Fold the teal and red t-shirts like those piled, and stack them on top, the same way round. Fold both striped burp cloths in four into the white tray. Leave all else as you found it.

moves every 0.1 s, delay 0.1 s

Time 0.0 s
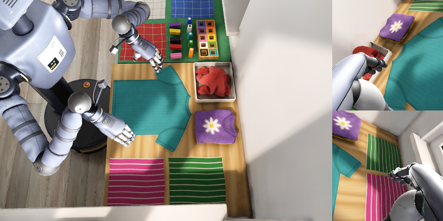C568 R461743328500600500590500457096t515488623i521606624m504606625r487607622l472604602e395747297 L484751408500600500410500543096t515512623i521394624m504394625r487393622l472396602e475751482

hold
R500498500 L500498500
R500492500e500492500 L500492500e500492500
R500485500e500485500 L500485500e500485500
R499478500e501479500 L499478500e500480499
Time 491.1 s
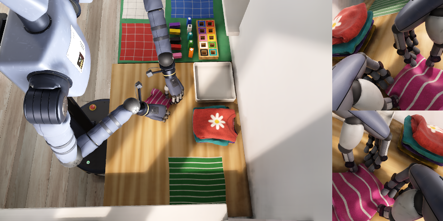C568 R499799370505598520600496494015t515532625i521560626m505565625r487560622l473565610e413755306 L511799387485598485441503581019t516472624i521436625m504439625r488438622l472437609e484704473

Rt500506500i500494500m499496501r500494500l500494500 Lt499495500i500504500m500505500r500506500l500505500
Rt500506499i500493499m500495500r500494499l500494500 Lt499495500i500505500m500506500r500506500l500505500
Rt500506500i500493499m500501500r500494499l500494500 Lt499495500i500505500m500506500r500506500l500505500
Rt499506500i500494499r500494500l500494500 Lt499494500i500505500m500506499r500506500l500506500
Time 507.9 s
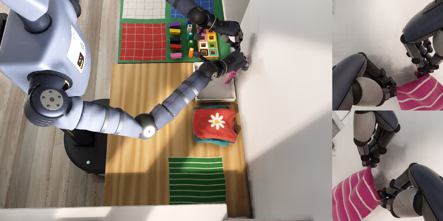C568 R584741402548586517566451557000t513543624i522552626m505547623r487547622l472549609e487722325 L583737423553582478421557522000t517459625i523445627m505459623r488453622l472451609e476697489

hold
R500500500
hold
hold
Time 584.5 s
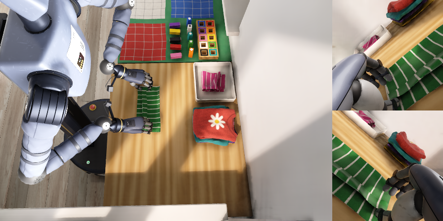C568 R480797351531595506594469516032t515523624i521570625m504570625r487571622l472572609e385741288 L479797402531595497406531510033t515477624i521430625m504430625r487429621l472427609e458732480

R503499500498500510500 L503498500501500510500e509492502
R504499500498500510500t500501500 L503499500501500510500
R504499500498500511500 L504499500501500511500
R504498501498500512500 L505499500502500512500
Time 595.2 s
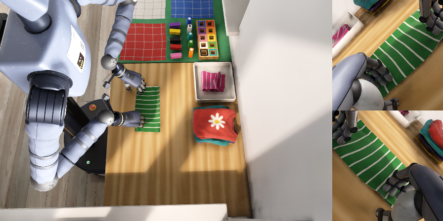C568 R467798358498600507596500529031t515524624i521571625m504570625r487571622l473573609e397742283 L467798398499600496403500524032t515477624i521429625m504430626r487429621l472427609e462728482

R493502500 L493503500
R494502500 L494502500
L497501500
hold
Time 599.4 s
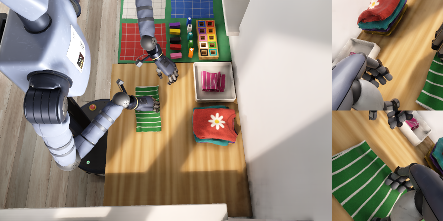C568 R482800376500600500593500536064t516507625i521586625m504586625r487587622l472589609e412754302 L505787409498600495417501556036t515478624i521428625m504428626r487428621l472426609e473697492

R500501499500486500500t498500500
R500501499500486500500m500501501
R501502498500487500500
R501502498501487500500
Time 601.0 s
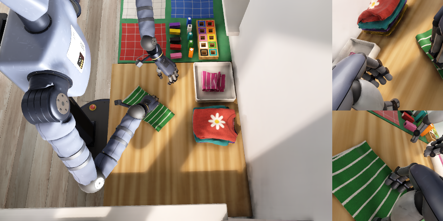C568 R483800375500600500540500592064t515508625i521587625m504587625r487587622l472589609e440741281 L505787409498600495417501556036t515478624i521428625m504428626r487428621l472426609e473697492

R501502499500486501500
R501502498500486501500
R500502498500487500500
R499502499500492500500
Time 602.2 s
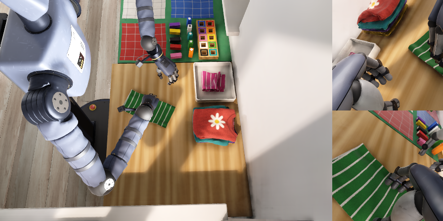C568 R484796374500600500515500599064t514507625i521587625m504587625r487587622l472589609e450736279 L505787408498600495417501556036t515478624i521428625m504428626r487428621l472426609e473697492

R502494493500505500500 L501500498
R503495489500508501500 L501500498
R503496487501510501500 L501500497
R505496483501512500500 L501500497
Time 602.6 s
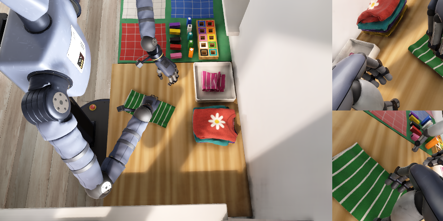C568 R485794370499600500524500597064t514507625i521587625m504587625r487587622l472589609e448735276 L506787408498600495417501556036t515478624i521428625m504428626r487428621l472426609e474697492

R505496481500514500500 L501500497
R506497479500515501500 L502500496
R506497479501516501500 L503500494500501500500
R506498479501517500500 L504500491
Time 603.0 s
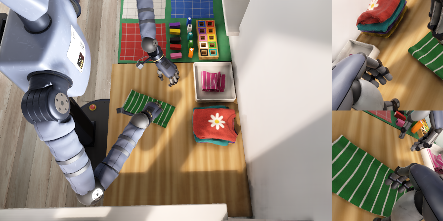C568 R487792362499600502544499590064t514507625i521587625m504587625r487587622l472589609e441733271 L507787406498600495417501556036t515478624i521428625m504428626r487428621l472426609e475697491

R505499481501516500500 L505501489500501499500
R505499484501516501500 L506502487500502499500
R505499486500515501500 L506502487500502500500
R505500489500514500500 L506501485500502500500
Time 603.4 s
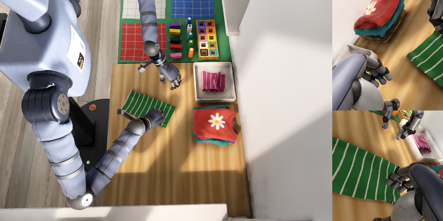C568 R490792354498600504565498576064t515507625i521587625m504587625r487587622l472589609e434732267 L509788401499600495419502558036t515478624i521428625m504428626r487428621l472426609e478698487

R505500490500514500500 L506502485500502500500e510500486
R504500491501514501500 L504502484e510500485
R504500492501514501500 L503502485500501500500
R504500492500513500500 L501503485500502500500
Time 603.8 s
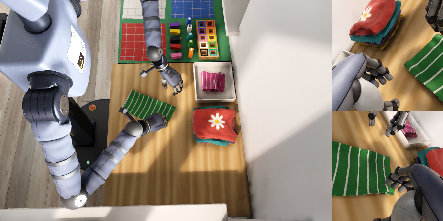C568 R492791350498600505579498561064t515507625i521587625m504587625r487587622l472589609e428733267 L511788394498600495420501560036t515478624i521428625m504428626r487428621l472426609e482699481

R504500493500513500500 L500504486
R504501493501514500500 L500504485499501500500
R503501493501514500500 L500504485500501500500
R503501494500514500500 L500505485500502500500
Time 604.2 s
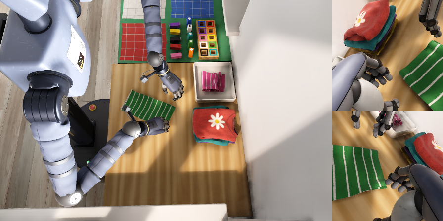C568 R494792347499600507590498543064t515507625i521587625m504587625r487587622l472589609e423736270 L512790388498600495421502561036t515478624i521428625m504428626r487428621l472426609e484701475

R504501495500514500500 L500506485
R504502496501514501500 L500507484500501500500
R504502496501514501500 L500507483500502500500e505506483
R503502496501514500500 L500507484e505504483
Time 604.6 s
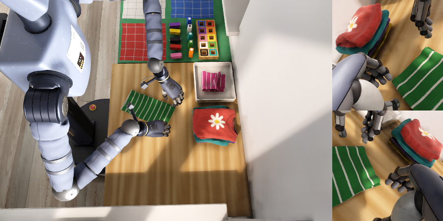C568 R495792345499600508597499524064t515507625i521587625m504587625r487587622l472589609e418740274 L512793381498600495423501563036t515478624i521428625m504428626r487428621l472426609e486704469

R503502498501514500500 L500507485500501499500
R502502499500509500500 L499504490
L500501497500501500500
hold
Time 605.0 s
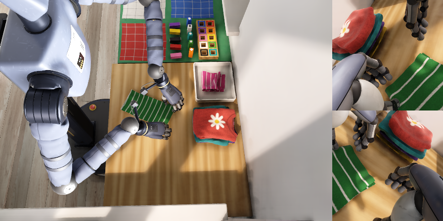C568 R497793344501600509600498508064t515507625i521587625m504587625r487587622l472589609e414744280 L512795376498600495424502565036t515478624i521428625m504428626r487428621l472426609e488706463

L500500500
hold
hold
hold
L499500500
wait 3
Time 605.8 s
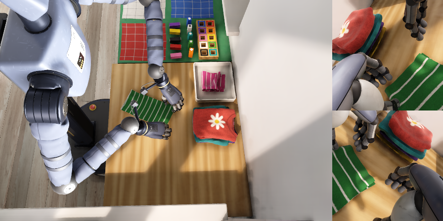C568 R497793344501600509600498508064t515507625i521587625m504587625r487587622l472589609e414744280 L511795376498600495424501565036t515478624i521428625m504428626r487428621l472426609e488706463

Rt500507500i500490501m500492501r500492500l500490500 L502503499
R501501500t500511500i500487501m500488501r500488500l500487500 L503507498501500499500
R502502500t500511500i500488500m500488500r500488500l500488500 L503508497
Rt500509500m500494500r500495500l500495500 L502507498
R501501500t500503500m500496500r500497500e503499498 L501505499
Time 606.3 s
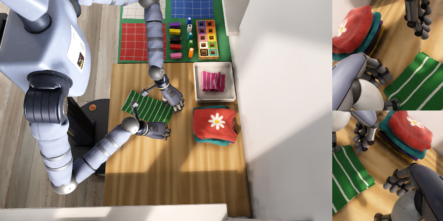C568 R497794344501600509600498508043t515516625i521574626m504576626r487575622l472576609e414744280 L512798375499600496424501565036t515478624i521428625m504428626r487428621l472426609e487707462

R501501499t500503500i500499500 L500505500
R502502499t501503499i500497499m500498499 L500504500
Rt500502500i500499500m500500499 L500504500
hold
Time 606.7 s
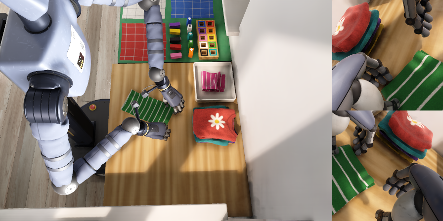C568 R498794344501600509600498508035t515521624i521571625m504572625r487573622l472575609e415744280 L513800375499600496424501565036t515478624i521428625m504428626r487428621l472426609e487709461

R500500500m500501500
Ri500501500 Lt501499500
hold
Lt501496500i500503500m500505499r500504500l500504500
L500502500500500499500i500504500r500505500l500505500
Lt501496500i500504500m500505500r500505500l500505500
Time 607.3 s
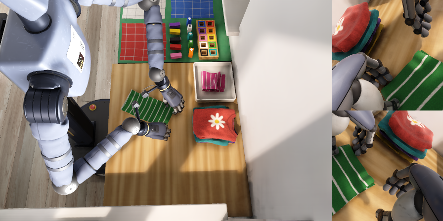C568 R498794344501600509600498508034t515522625i521572625m504572625r487573622l472575609e416744280 L513800375499600496424501565033t515478624i521430625m504431625r487430621l472428609e487709461

Lt500496500i500504500m500504500r500505500l500505500
Li500504500m500504500r500505500l500505500
Lt500496500i500504500m500505500r500505500l500505500
Lt501496500i500504500m500504500r500505500l500505500
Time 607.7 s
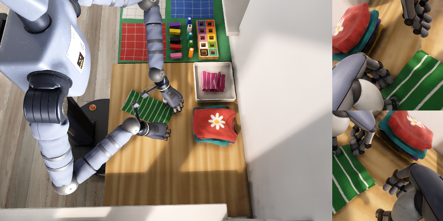C568 R498794344501600509600498508034t515522625i521572625m504572625r487573622l472575609e416744280 L513800375499600496424502565025t514475624i521435625m504436625r487437621l472435609e487709461

Lt501495500i500504500m500504500r500505500l500505500
Lt501495500i500504500m500505500r500505500l500505500
Lt500495500i500504500r500505500l500505500
Lt500494500i500504500m500505500r500505500l500505500
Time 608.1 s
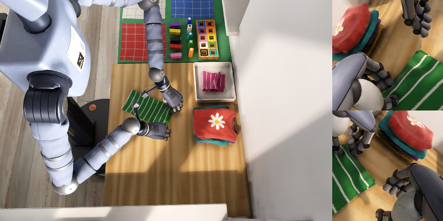C568 R498794344501600509600498508034t515522625i521572625m504572625r487573622l472575609e416744280 L513800375499600496424502565016t515471624i521440625m504442625r487443622l472441609e487709461

Lt500494500i500505500m500505500r500505500l501505500
Lt500494500i500505500m500505500r500505500l501505500
Lt500493500i500505500m500505500r500505500l500505500
Lt500493500i500505500m500505500r500505500l500504500
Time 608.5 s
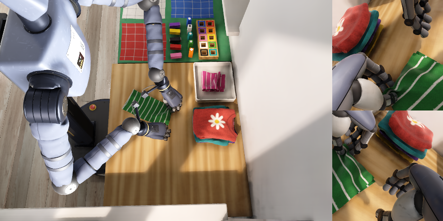C568 R498794344501600509600498508034t515522625i521572625m504572625r487573622l472575609e416744280 L513800375499600496424502565005t515466625i521446626m504447626r487449622l473447609e487709461

Lt501493499i500506499m500506499l500503500
Lt501497499i500507498m500505499
Lt502484495i500508497m500504498
Lt503472489i499513494m501507496
Lt505461482i498518491m501509494
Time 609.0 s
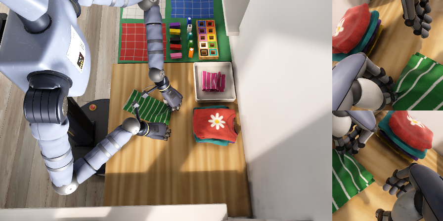C568 R498794344501600509600498508034t515522625i521572625m504572625r487573622l472575609e416744280 L513800375500600496424502565000t515465625i522449626m504451626r487453622l472451609e487709461

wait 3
Li499520491
Lm502510495
hold
Li499521491
Lm503510495
